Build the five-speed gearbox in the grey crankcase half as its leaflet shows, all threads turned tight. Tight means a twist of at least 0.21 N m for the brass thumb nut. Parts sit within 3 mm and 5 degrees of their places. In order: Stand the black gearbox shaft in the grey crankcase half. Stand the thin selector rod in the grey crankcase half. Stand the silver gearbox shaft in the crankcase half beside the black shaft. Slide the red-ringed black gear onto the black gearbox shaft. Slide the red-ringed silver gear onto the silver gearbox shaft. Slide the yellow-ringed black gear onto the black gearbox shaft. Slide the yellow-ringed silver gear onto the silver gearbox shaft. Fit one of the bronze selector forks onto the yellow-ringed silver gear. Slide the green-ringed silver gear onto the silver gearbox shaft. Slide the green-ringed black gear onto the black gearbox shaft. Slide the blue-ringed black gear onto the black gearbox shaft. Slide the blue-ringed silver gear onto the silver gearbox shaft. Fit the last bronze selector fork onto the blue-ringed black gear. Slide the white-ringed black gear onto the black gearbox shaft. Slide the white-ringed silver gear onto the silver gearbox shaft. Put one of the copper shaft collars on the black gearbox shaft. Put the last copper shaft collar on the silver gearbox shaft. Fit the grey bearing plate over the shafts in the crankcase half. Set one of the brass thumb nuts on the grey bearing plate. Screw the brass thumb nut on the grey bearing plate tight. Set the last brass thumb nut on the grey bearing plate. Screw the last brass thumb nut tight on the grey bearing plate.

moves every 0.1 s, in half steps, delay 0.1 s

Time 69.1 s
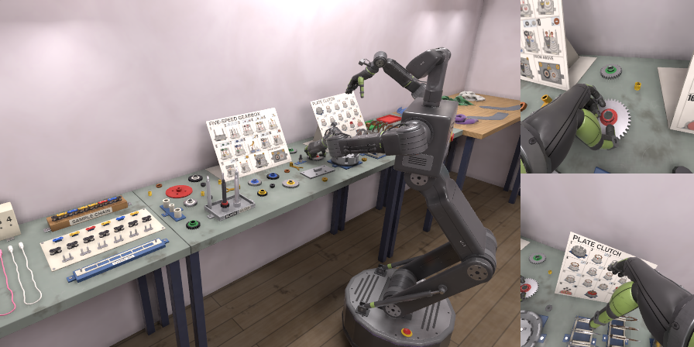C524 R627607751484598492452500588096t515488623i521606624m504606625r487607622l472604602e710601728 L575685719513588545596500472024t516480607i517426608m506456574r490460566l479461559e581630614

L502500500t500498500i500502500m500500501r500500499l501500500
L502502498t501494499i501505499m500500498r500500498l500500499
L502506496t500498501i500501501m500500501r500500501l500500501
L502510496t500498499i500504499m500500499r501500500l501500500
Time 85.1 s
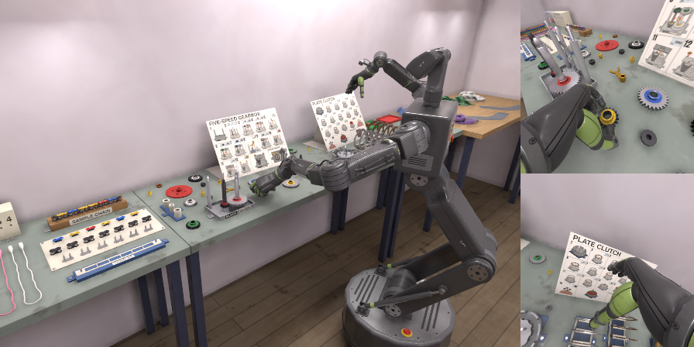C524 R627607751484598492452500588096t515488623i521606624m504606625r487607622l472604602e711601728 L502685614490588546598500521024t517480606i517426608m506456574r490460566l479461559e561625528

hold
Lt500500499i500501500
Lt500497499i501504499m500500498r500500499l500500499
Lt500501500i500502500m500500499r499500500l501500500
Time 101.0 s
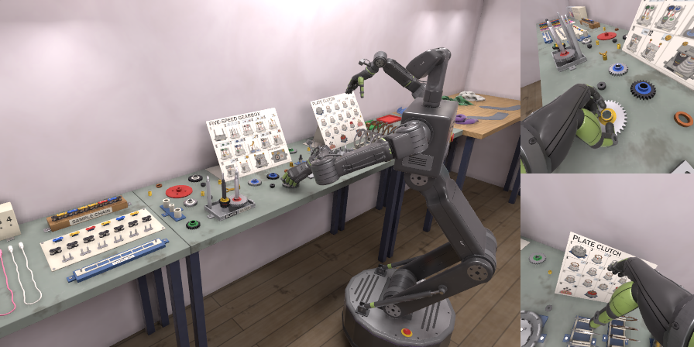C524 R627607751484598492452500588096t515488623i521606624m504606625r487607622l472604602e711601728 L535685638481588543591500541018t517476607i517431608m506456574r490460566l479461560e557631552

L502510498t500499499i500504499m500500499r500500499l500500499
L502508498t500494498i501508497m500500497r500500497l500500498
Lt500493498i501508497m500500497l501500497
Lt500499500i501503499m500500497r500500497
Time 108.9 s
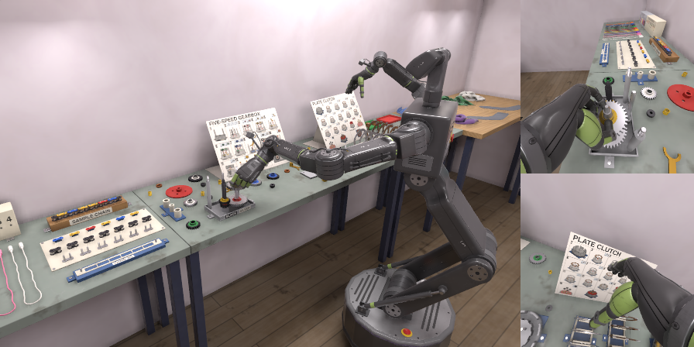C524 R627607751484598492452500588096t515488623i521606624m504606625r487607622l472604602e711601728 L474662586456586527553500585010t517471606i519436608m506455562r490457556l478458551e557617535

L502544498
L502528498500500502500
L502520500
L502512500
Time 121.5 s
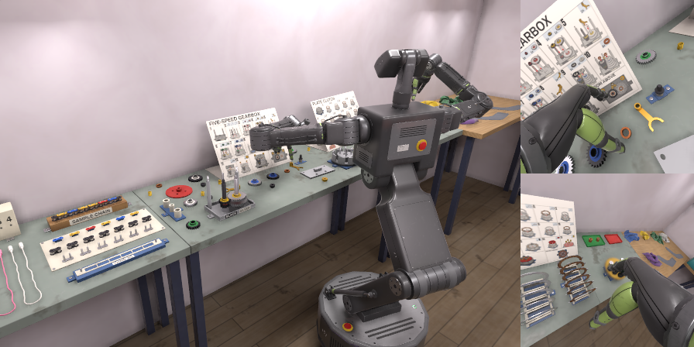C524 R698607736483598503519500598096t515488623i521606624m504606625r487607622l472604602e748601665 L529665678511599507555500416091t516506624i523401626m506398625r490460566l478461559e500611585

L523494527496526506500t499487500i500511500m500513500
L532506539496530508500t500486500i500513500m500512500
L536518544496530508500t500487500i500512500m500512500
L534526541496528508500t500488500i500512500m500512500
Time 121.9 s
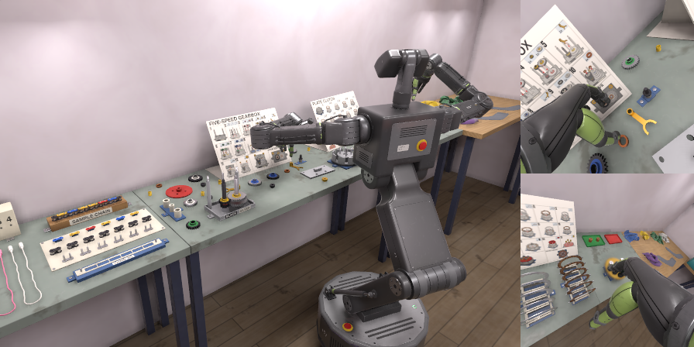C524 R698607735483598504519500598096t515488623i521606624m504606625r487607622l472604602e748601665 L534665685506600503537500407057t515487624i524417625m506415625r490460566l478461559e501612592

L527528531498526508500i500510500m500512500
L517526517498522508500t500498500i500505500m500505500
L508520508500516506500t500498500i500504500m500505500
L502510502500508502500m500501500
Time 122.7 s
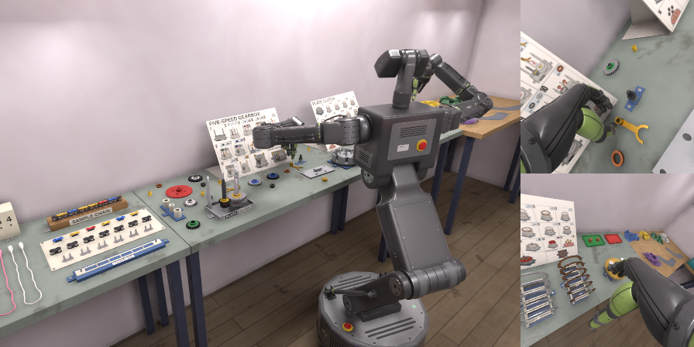C524 R698607735483598504519500598096t515488623i521606624m504606625r487607622l472604602e748601665 L539672691500600500518500402029t515473624i524431625m506429625r490460565l479461559e503615601

hold
hold
L500512494500502500500
L502526492500504500500
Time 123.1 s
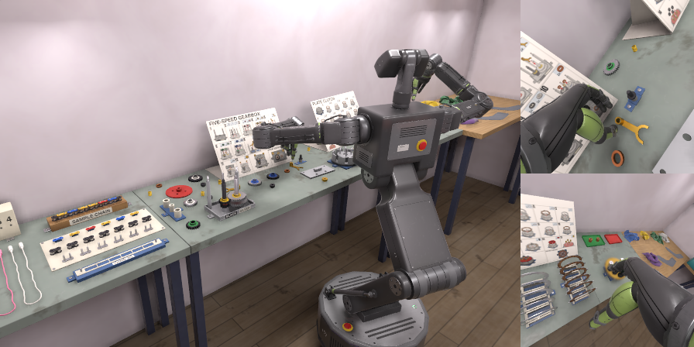C524 R698607736483598503519500598096t515488623i521606624m504606625r487607622l472604602e748601665 L539672691500600500518500402034t515477624i524429625m506429625r490460566l479461559e503615601

L502534494500504500500
L500534496
L500532498
L500528498e502504506
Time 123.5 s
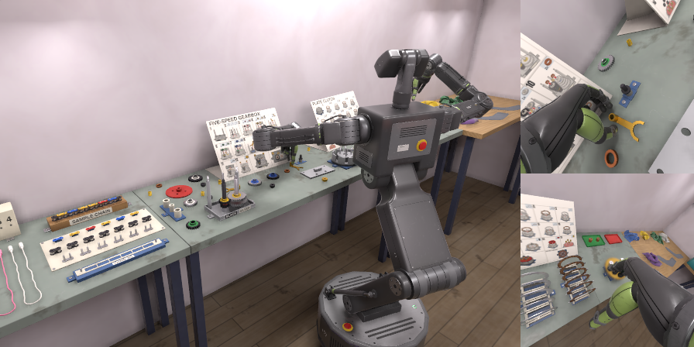C524 R698607736483598503519500598096t515488623i521606624m504606625r487607622l472604602e748601665 L540680690500600500516500401034t515477624i524428625m506429625r490460566l479461559e503618601

L500516498
hold
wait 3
Lt500495500i500504500m500504500
hold
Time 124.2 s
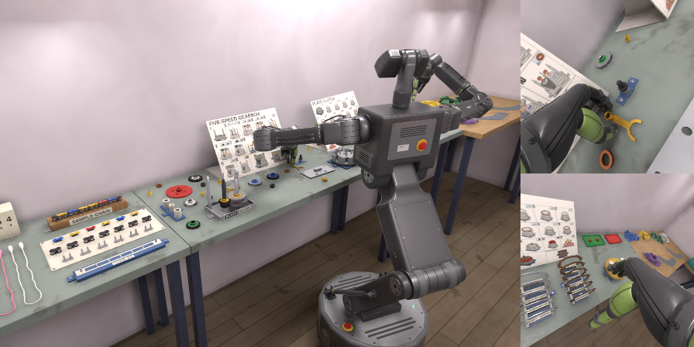C524 R698607735483598503519500598096t515488623i521606624m504606625r487607622l472604602e748601665 L540683690500600500516500401034t515477624i524428625m506429625r490460566l479461559e503619601

Li500504500m500504500
Lt500497500i500505500m500504500
Lt500497500m500504500
Lt500497500i500505500m500504500
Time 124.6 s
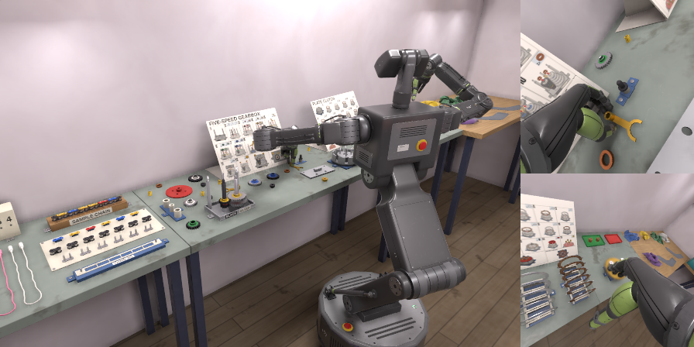C524 R698607736483598503519500598096t515488623i521606624m504606625r487607622l472604602e748601665 L540683690500600500516500401024t515472624i524433625m506433625r490460566l479461559e503619601

Lt500497500i500505500m500504500
Lt500497500i500505500m500504500
Lt500497500i500505500m500504500
Lt500496500i500505500m500505500
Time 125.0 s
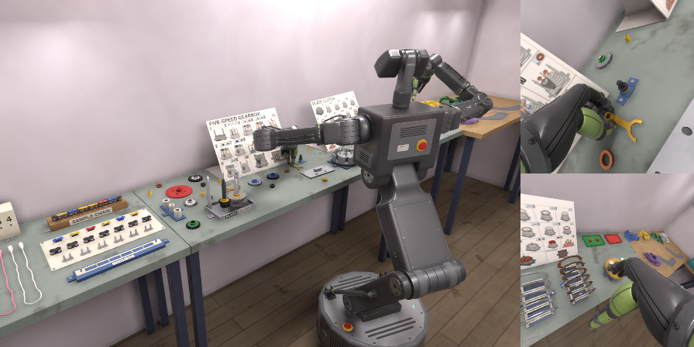C524 R698607736483598503519500598096t515488623i521606624m504606625r487607622l472604602e748601665 L540683690500600500516500401015t515469624i524439625m506438625r490460566l479461559e503619601

Lt500501500m500505500
Lt500497499i499502499m500501499r500500499
Lt501490497i499503498m500502498r500500497l500500498
Lt501484495i499504498m500503497
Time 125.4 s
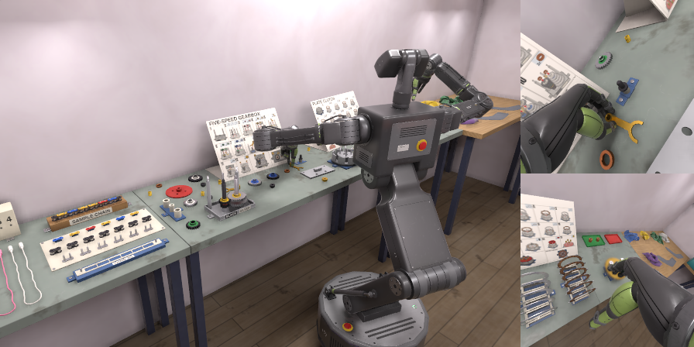C524 R698607736483598503519500598096t515488623i521606624m504606625r487607622l472604602e748601665 L540682690500600500516500401012t515470625i524443626m506442626r490460566l479461559e503619601

Li499505498m500505498r500500497l501500497
Lt501487496i499507498m500506497r500500497
Lr500500497l501499498
Lm500507497r500500497l500500498
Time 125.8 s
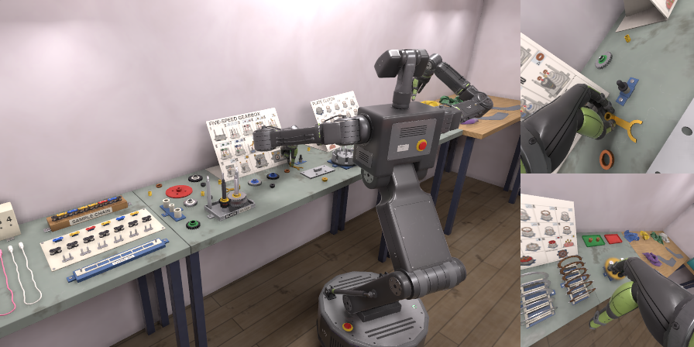C524 R698607736483598503519500598096t515488623i521606624m504606625r487607622l472604602e748601665 L540683690500600500516500401010t515466624i524442625m506440625r490460562l479461557e503619601

L500494498r500500497l500500498
L500486498
L500476498r500499497l500499498
L500470498
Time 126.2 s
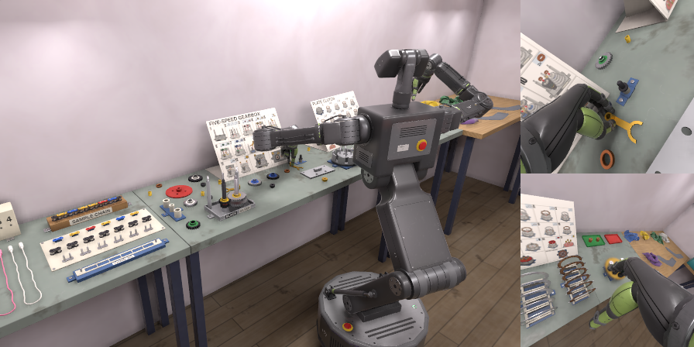C524 R698607736483598503519500598096t515488623i521606624m504606625r487607622l472604602e748601665 L540682690500600500516500401010t515466624i524443625m506441625r490460559l479460554e503618601

L498474498
L498486498r499499499l500499498
L500494498
hold
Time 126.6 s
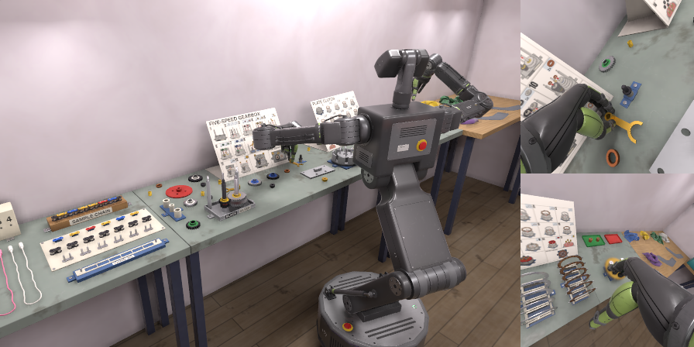C524 R698607735483598503519500598096t515488623i521606624m504606625r487607622l472604602e748601665 L540677690500600500516500401010t515466624i524443625m506441625r490459557l479459552e503617601

L500498498r500499499
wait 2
L496464496
L492426494500498500500
L488402493502496500500
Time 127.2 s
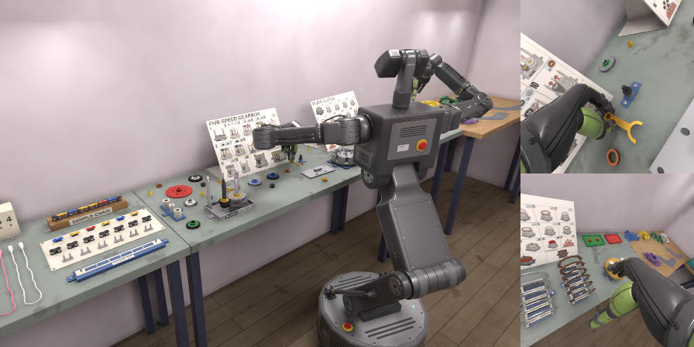C524 R698607736483598503519500598096t515488623i521606624m504606625r487607622l472604602e748601665 L539675690500600500516500401010t515466624i524443625m506441625r490458556l478459551e503616600

L479398489500496500500
L471396487500496498500
L465396484500496498500
Re500502500 L461398480500496500500e495462476
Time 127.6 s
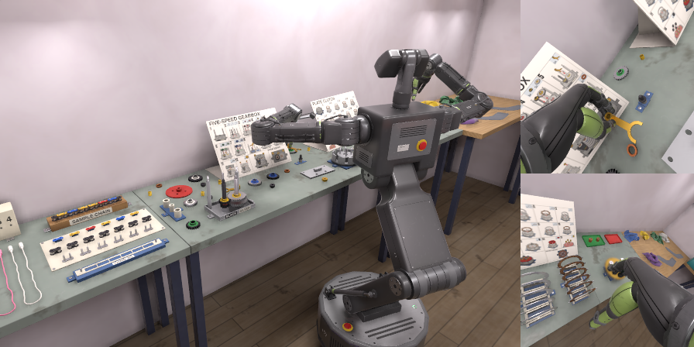C524 R698607735483598503519500598096t515488623i521606624m504606625r487607622l472604602e748601665 L535653688501600500519500402010t515466624i524443625m506441625r490458556l478459551e501609597

L457400478500496500500
L453404474500496500500
L447408470500494498500
L444412466
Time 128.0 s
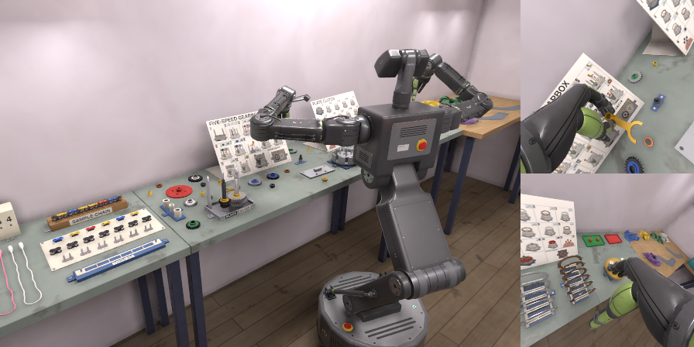C524 R698607735483598504519500598096t515488623i521606624m504606625r487607622l472604602e748601665 L526632684501600501522500402010t515466624i524443625m506441625r490458556l478459551e500602591

L442416462500496500500
L440420457500496500500
L436424453500494500500t502487496m499506498r500499500
L434430447500494500500
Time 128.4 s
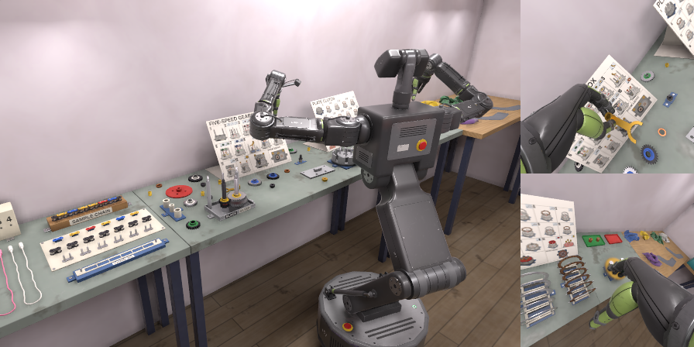C524 R698607735483598503519500598096t515488623i521606624m504606625r487607622l472604602e748601665 L513614676501600501525500403010t515466624i524443625m506441625r490458556l478459551e500598585

L431436443500496500500
L431444437500496500500
L429454431500494500500
L431464425500494500500
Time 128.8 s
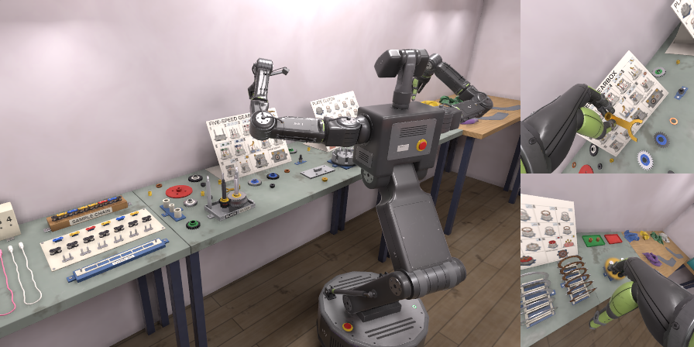C524 R698607735483598503519500598096t515488623i521606624m504606625r487607622l472604602e748601665 L498601665502600501529501404010t516466624i524443625m506441625r490457556l478459551e500597579

L430474419500494500500
L434488415500494500500
L436500413500494500500
L442514410500494500500
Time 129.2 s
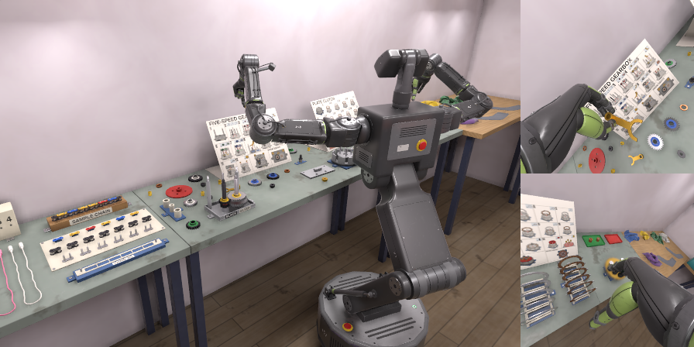C524 R698607735483598503519500598096t515488623i521606624m504606625r487607622l472604602e748601665 L485595651502600502532501405010t516466624i524443625m506441625r490457556l478459551e501598570

L446524410500494500500
L452534410500494500500
Re502500500 L458542410500494500500e523528435
L464550413500494500500
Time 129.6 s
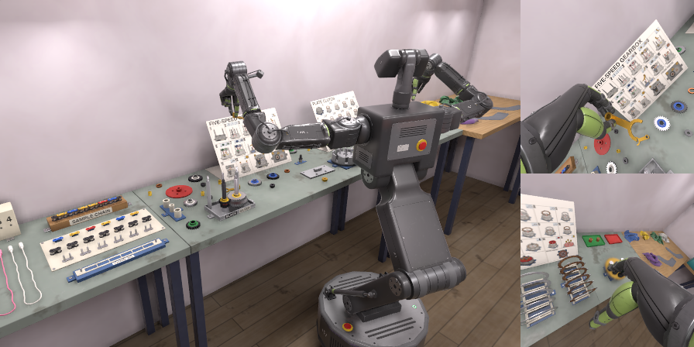C524 R698607735483598504519500598096t515488623i521606624m504606625r487607622l472604602e748601665 L471601629502600502537501407010t516466624i524443625m506441625r490457556l478459551e505602557

L468556415500494500500
L472562419500496500500
L477566421500496500500e539528440
L483572425500494500500e540532446
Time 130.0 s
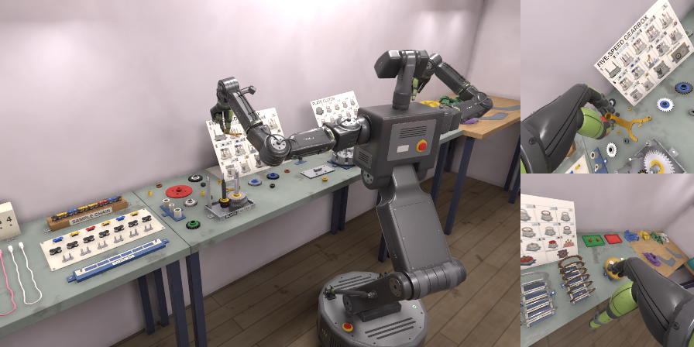C524 R698606735483598504519500598096t515488623i521606624m504606625r487607622l472604602e748601665 L464611613502600502540501409010t516466624i524443625m506441625r490457556l478459551e512608542

L487574429500494500500
L489576432500494500500
L493574438500492500500
L496566452500492498500
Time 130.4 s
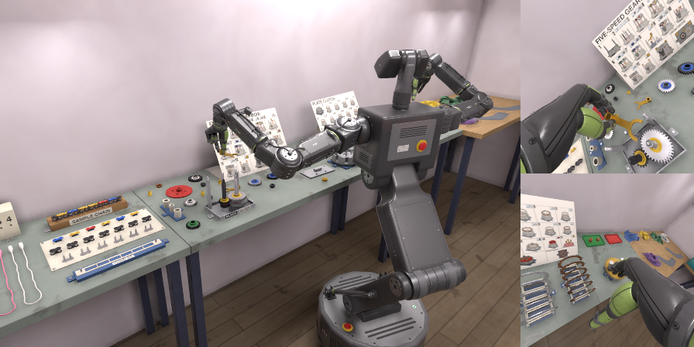C524 R698606735483598504519500598096t515488623i521606624m504606625r487607622l472604602e748601665 L460629595502600503545501410010t516466624i524443625m506441625r490457556l478459551e521614531

L499552466500492498500
L499528484
hold
hold
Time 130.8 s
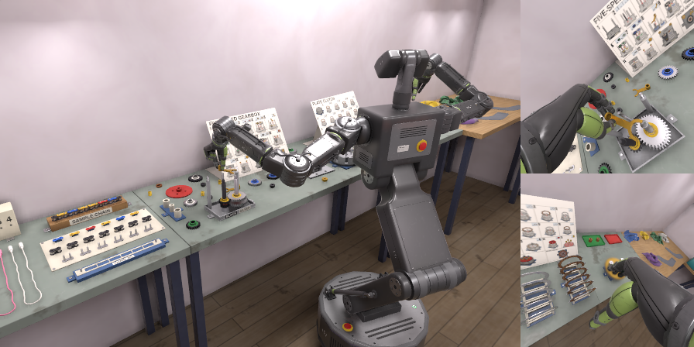C524 R698606735483598504519500598096t515488623i521606624m504606625r487607622l472604602e748601665 L459641587503600503549501413010t516466624i524443625m506441625r490457556l478459551e527618526

hold
Lt500488496i498507497
hold
hold
hold
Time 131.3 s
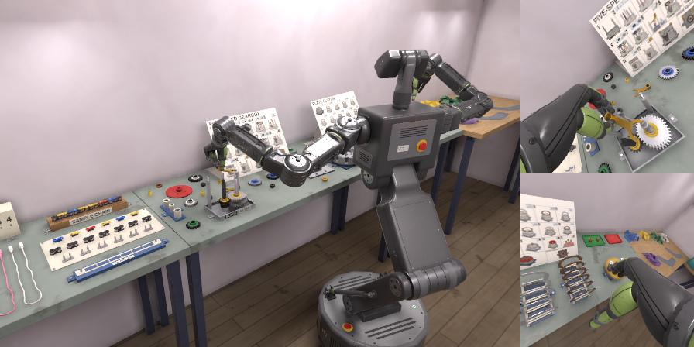C524 R698606735483598504519500598096t515488623i521606624m504606625r487607622l472604602e748601665 L459641587503600503549501413010t515466624i524443625m506441625r490457556l478459551e527618526

hold
L502498504
hold
hold
hold
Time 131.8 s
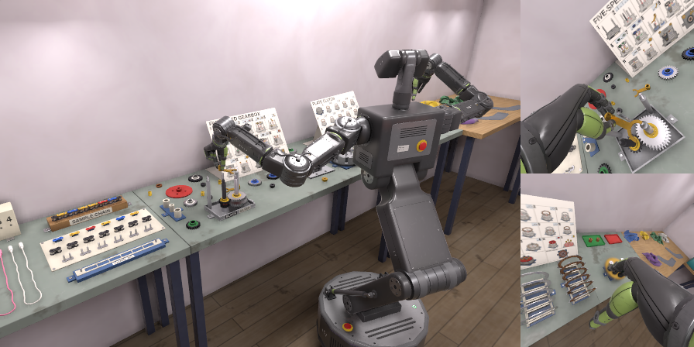C524 R698606735483598504519500598096t515488623i521606624m504606625r487607622l472604602e748601665 L459641587503600503549501413010t515466624i524443625m506441625r490457556l478459551e527618526

L505502514502502500500
L507508524502504500500e496510506
L507514524500506500500
L505520516500506500500
L504520508
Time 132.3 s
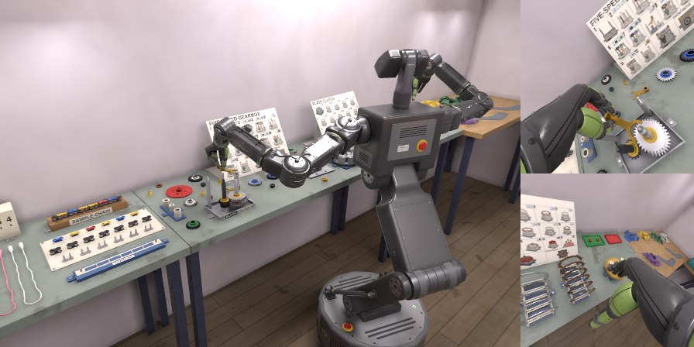C524 R698606735483598504519500598096t515488623i521606624m504606625r487607622l472604602e748601664 L460643591503600504547502412010t515466624i524443625m506441625r490457556l478459551e526619527

L502518502
hold
hold
L500498502
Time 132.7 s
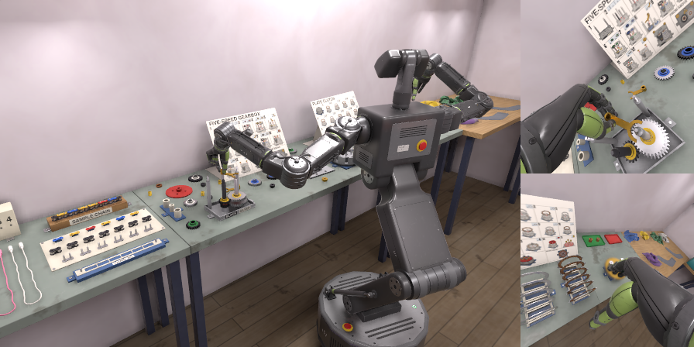C524 R698606735483598504519500598096t515488623i521606624m504606625r487607622l472604602e748601664 L461647592503600504546502411010t515466624i524443625m506441625r490457556l478459551e527620526

hold
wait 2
L500506500
L500516502
L500520502
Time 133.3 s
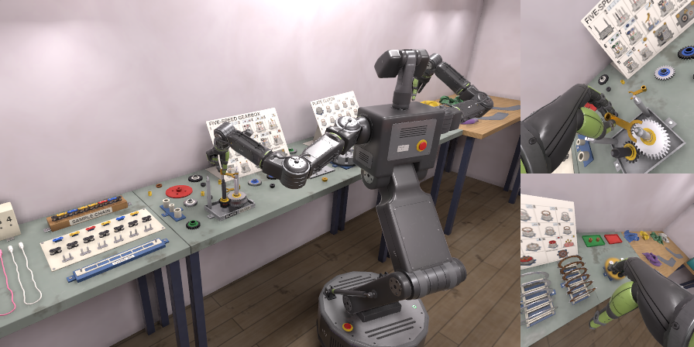C524 R698606735483598504519500598096t515488623i521606624m504606625r487607622l472604602e748601664 L461647592503600504546502411010t515466624i524443625m506441625r490457556l478459551e527620526

L500520502
hold
L502502500
hold
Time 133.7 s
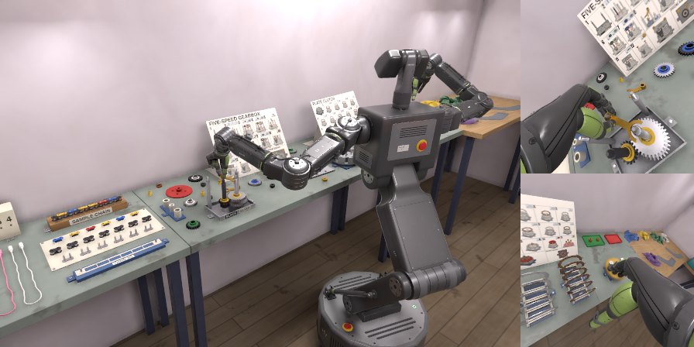C524 R698606735483598504519500598096t515488623i521606624m504606625r487607622l472604602e748601664 L460651592503600504546502411010t515466624i524443625m506441625r490457556l478459551e527621526

hold
hold
L500514502
L500530502
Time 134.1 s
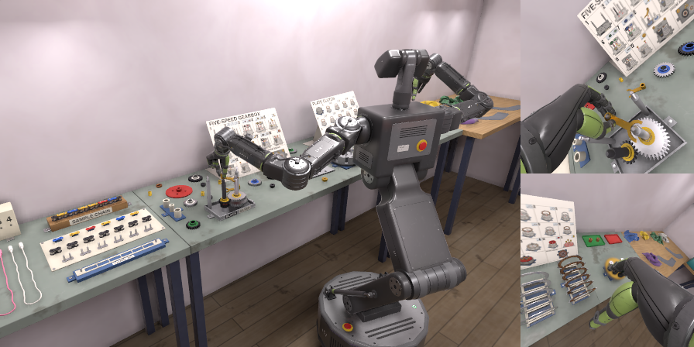C524 R698606735483598504519500598096t515488623i521606624m504606625r487607622l472604602e748601664 L460652592503600504546502411010t515466624i524443625m506441625r490457556l478459551e527621526

L500542500
L500546500
L500542500e506516500
L502534502e506516500
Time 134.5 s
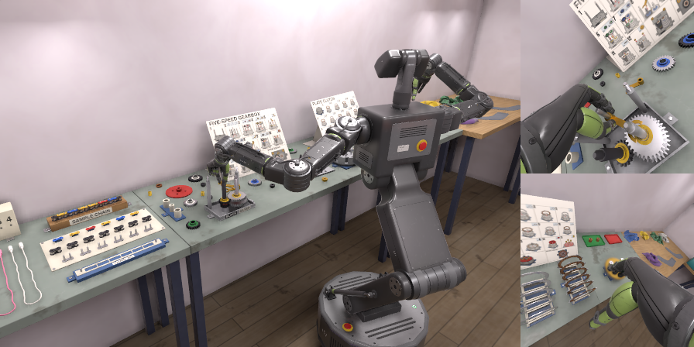C524 R698606735483598504519500598096t515488623i521606624m504606625r487607622l472604602e748601664 L460661592504600504546502411010t515466624i524443625m506441625r490457556l478459551e528622525

L502518502
hold
L500498502
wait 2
L500502502500502502500
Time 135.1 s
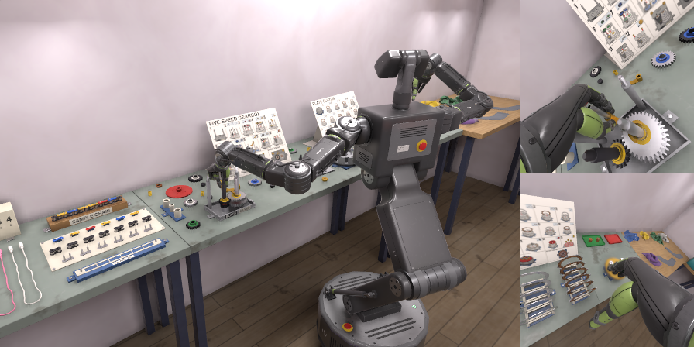C524 R698606735483598504519500598096t515488623i521606624m504606625r487607622l472604602e748601665 L460665592503600504546502411010t515467624i524443625m506441625r490457556l478459551e529624525

L500506502500504502500
L500510502
L500512502
L500512502
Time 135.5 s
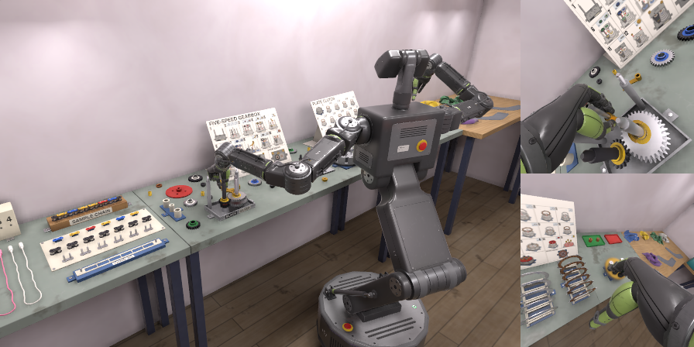C524 R698606735483598504519500598096t515488623i521606624m504606625r487607622l472604602e748601665 L460666592503600504544502410010t515467624i524443625m506441625r490457556l478459551e529625526

L500510502
hold
hold
hold
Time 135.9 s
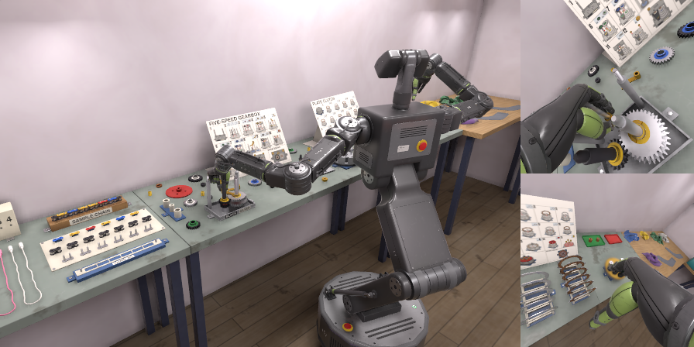C524 R698606735483598504519500598096t515488623i521606624m504606625r487607622l472604602e748601665 L460669592503600504544502410010t515467624i524443625m506441625r490457556l478459551e529625526

L500500502
hold
hold
Lt501490497i499504499m500504498
Lt500497499i500501499m500502499
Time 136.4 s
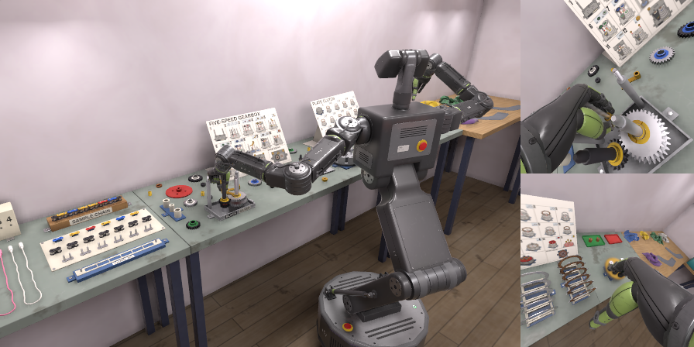C524 R698606735483598504519500598096t515488623i521606624m504606625r487607622l472604602e748601665 L460669592503600504544502410010t515467624i524443625m506441625r490457556l478459551e529625526

Lt500501500i500499500m500499500
Lt500503500i500497500m500497500
Lt500505500i500495500m500495500
Lt500508500i500490500m500491500r500502503l500500503
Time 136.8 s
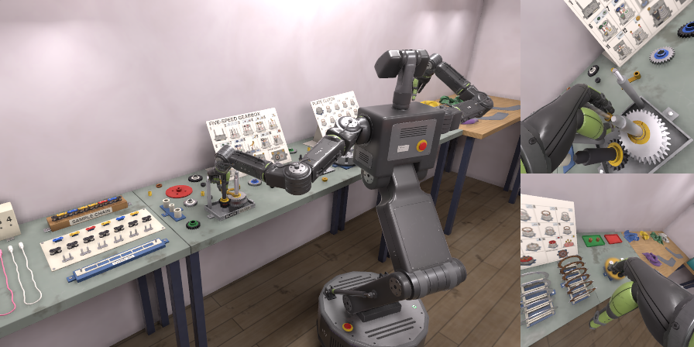C524 R698606735483598504519500598096t515488623i521606624m504606625r487607622l472604602e748601665 L460669592503600504544502410013t515469624i524441625m506440625r490457556l478459551e529625526

Lr500503504l500501503
Lt500503500m501496500r500502506l501502506
Ll500501504
Lr500500503l500500503
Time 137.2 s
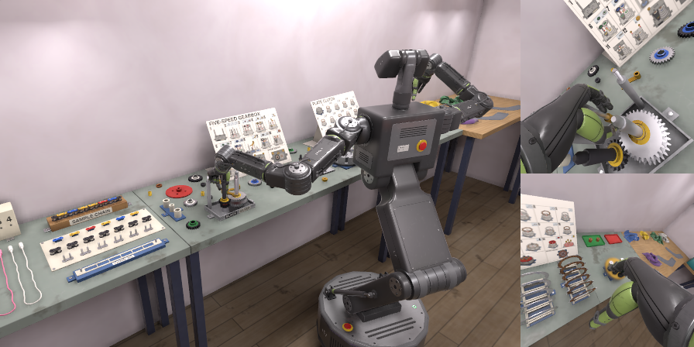C524 R698606735483598504519500598096t515488623i521606624m504606625r487607622l472604602e748601665 L460669592503600504544502410029t514476624i524432625m506431625r490460560l478460554e529625526

Lr500500502l500500502
Lr500500502
Lr500500502
L500496502r500500502l500500501
L500484502
L502470500
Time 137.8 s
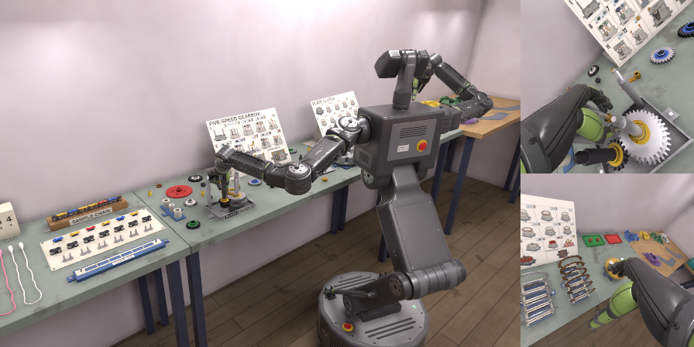C524 R698606735483598504519500598096t515488623i521606624m504606625r487607622l472604602e748601665 L460669592503600504544502410029t515475624i524432625m507431625r490460565l478460558e529625526

L502460500l501501501
L500454502
L500448502
L500442500e492490504
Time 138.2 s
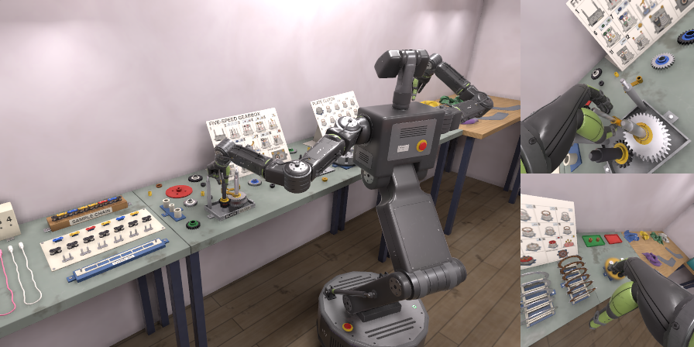C524 R698606735483598504519500598096t515488623i521606624m504606625r487607622l472604602e748601665 L460661592503600504544502410029t515475624i524432625m507432625r490460566l479461560e528623525

L500438500e490490506
L500434500e488486507
L502442500e488486507
L502452502
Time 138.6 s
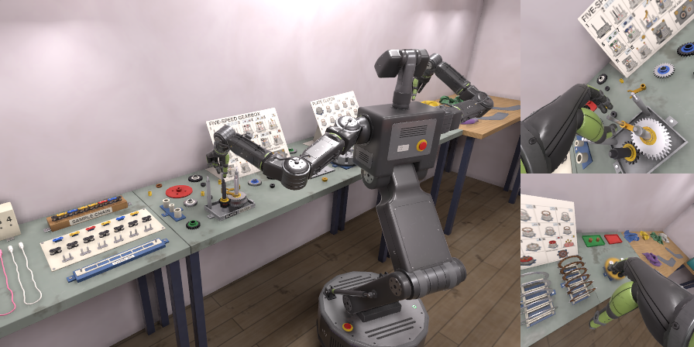C524 R698606735483598504519500598096t515488623i521606624m504606625r487607622l472604602e748601664 L460648592502600504544503410029t515475624i524432625m507432625r490460566l479461560e527620526

L500472502
hold
hold
hold
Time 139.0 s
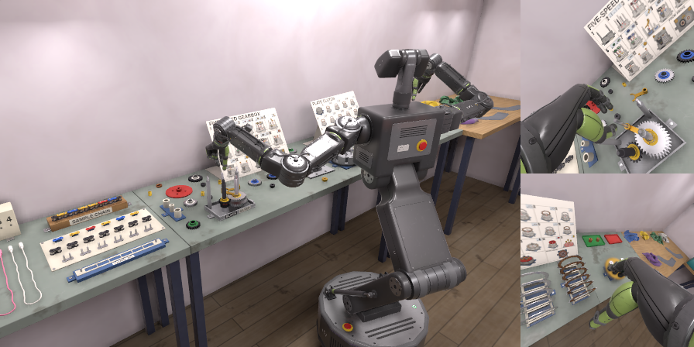C524 R698606735483598504519500598096t515488623i521606624m504606625r487607622l472604602e748601664 L460642592503600504544502410029t515475624i524432625m507432625r490460566l479461560e525619527

hold
Lt501501501i500498501
Lt500508502i499489503m499507496
Lt500521502i496476502m498521478
Lt500531499i493469498m499523462
Lt500529497i493474496m502515460
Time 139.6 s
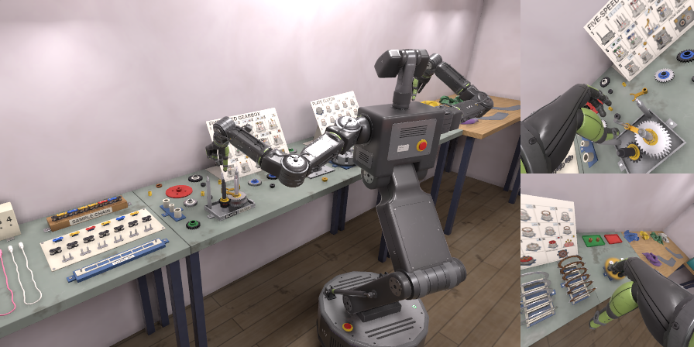C524 R698606735483598504519500598096t515488623i521606624m504606625r487607622l472604602e748601664 L460642592503600504544502410043t515488626i522414628m503447612r490460566l479461560e525619527

Lm502504474
Lm500502489
Lm500501494
hold
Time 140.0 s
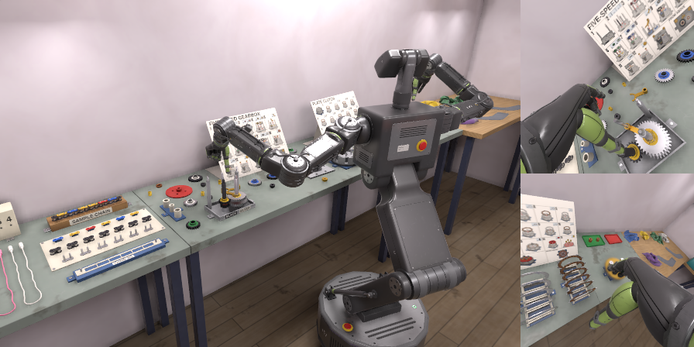C524 R698606735483598504519500598096t515488623i521606624m504606625r487607622l472604602e748601664 L460642592503600504544502410072t515512623i516394624m506456578r490460566l479461560e525619527

L502480502500496498500t500485501i499512502m500500497
L502446506502488496500t500484501
L505416518504480494500t500486498i499513501
L511402530504476492500t500491493i500511493e475476521
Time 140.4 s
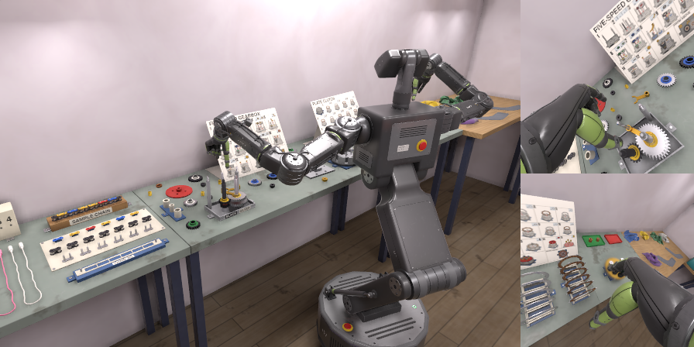C524 R698606735483598504519500598096t515488623i521606624m504606625r487607622l472604602e748601664 L461635593504600505549502413053t515498624i515405626m506457574r490460566l479461560e524617528

L520402545504474492500t501489485i500510489e469478529
L525408557506472492500t501490485i501511483
L531416569506474492500t501490489i501510488
L537426574506474492500t499498498i500501499
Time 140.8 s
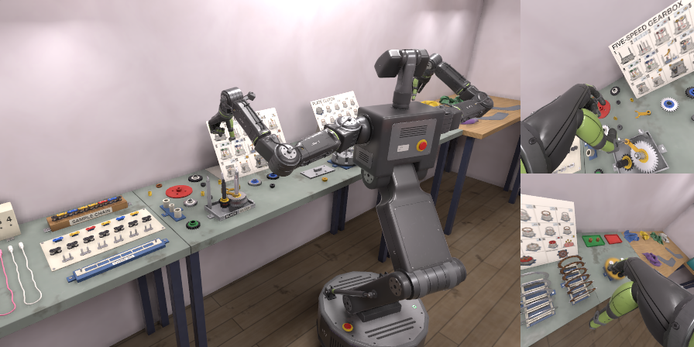C524 R698606735483598504519500598096t515488623i521606624m504606625r487607622l472604602e748601664 L465614603509599510566502425032t516486610i515420612m506457574r490460566l479461560e518612533

L544436580506474494500t500496499i500502501m500500498r500500498l500499498
L548444584506476494500t501498499i501502498m500499500r500500501l500499500
L552450588506476494500t501498498i501502496m500500501r500500501
L554458590506476496500t501499499i501501497m500500501r500500501l500500501
